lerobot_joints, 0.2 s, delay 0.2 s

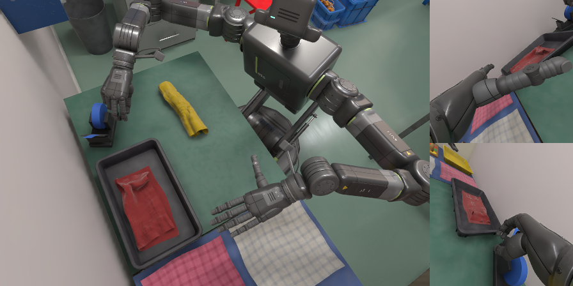R joints 105 62 -69 106 83 -53 13, 608 -215 924, 28 19 -94, 78 52 34, 20, tips 15 30 125, 24 64 125, 7 64 125, -10 40 66, -22 40 59. L joints 124 72 -90 118 76 -50 31, 569 244 921, 31 -14 -94, -86 38 -34, 96, tips 122 -3 33, 27 -144 97, 5 -153 102, -18 -145 97, -40 -125 82. Torso joints 111. Base. Camera 775 274 1644, -37 -28 -89, -70 71 7
{"right_j1.pos": 105.1, "right_j2.pos": 62.4, "right_j3.pos": -68.8, "right_j4.pos": 106.5, "right_j5.pos": 83.1, "right_j6.pos": -53.4, "right_j7.pos": 13.4, "right_grip.pos": 21, "right_thumb_x.pos": 14.8, "right_thumb_y.pos": 29.6, "right_thumb_z.pos": 124.6, "right_index_x.pos": 23.8, "right_index_y.pos": 64.5, "right_index_z.pos": 125.5, "right_middle_x.pos": 6.7, "right_middle_y.pos": 64.3, "right_middle_z.pos": 125.4, "right_ring_x.pos": -9.8, "right_ring_y.pos": 40.1, "right_ring_z.pos": 65.7, "right_little_x.pos": -21.8, "right_little_y.pos": 39.6, "right_little_z.pos": 59.0, "left_j1.pos": 124.0, "left_j2.pos": 71.8, "left_j3.pos": -90.5, "left_j4.pos": 117.9, "left_j5.pos": 76.4, "left_j6.pos": -49.7, "left_j7.pos": 30.8, "left_grip.pos": 100, "left_thumb_x.pos": 122.4, "left_thumb_y.pos": -2.6, "left_thumb_z.pos": 32.6, "left_index_x.pos": 26.8, "left_index_y.pos": -143.5, "left_index_z.pos": 96.8, "left_middle_x.pos": 4.9, "left_middle_y.pos": -152.9, "left_middle_z.pos": 102.1, "left_ring_x.pos": -17.8, "left_ring_y.pos": -145.1, "left_ring_z.pos": 97.0, "left_little_x.pos": -40.1, "left_little_y.pos": -125.4, "left_little_z.pos": 82.3, "t1.pos": 110.8, "forward.pos": 0.0, "left.pos": 0.0, "turn_left.pos": 0.0}

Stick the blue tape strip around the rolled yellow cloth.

{"right_j1.pos": 106.3, "right_j2.pos": 58.3, "right_j3.pos": -68.6, "right_j4.pos": 99.7, "right_j5.pos": 86.4, "right_j6.pos": -56.3, "right_j7.pos": 6.9, "right_grip.pos": 31, "right_thumb_x.pos": 14.8, "right_thumb_y.pos": 24.6, "right_thumb_z.pos": 124.6, "right_index_x.pos": 23.8, "right_index_y.pos": 69.5, "right_index_z.pos": 125.5, "right_middle_x.pos": 6.7, "right_middle_y.pos": 69.3, "right_middle_z.pos": 125.4, "right_ring_x.pos": -9.9, "right_ring_y.pos": 40.0, "right_ring_z.pos": 65.7, "right_little_x.pos": -21.4, "right_little_y.pos": 39.7, "right_little_z.pos": 58.6, "left_j1.pos": 123.9, "left_j2.pos": 71.8, "left_j3.pos": -90.5, "left_j4.pos": 117.9, "left_j5.pos": 76.2, "left_j6.pos": -49.6, "left_j7.pos": 30.9, "left_grip.pos": 100, "left_thumb_x.pos": 122.0, "left_thumb_y.pos": -0.2, "left_thumb_z.pos": 31.7, "left_index_x.pos": 26.8, "left_index_y.pos": -143.1, "left_index_z.pos": 96.8, "left_middle_x.pos": 4.5, "left_middle_y.pos": -152.5, "left_middle_z.pos": 102.6, "left_ring_x.pos": -17.7, "left_ring_y.pos": -145.2, "left_ring_z.pos": 96.5, "left_little_x.pos": -40.6, "left_little_y.pos": -125.6, "left_little_z.pos": 81.7, "t1.pos": 110.8, "forward.pos": 0.1, "left.pos": 0.0, "turn_left.pos": 0.0}
